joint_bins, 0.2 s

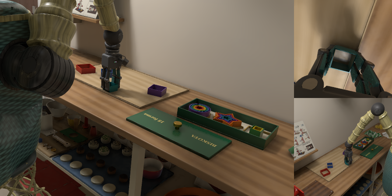R joints 150 -14 7 121 18 -28 104, 609 -91 37, 0 0 -100, -96 28 0, 49. Torso joints 565. Base. Camera -545 -835 533, 84 40 -37, 46 -88 9

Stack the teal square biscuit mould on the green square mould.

132 128 128 129 128 125 128 100 128 128 128 128
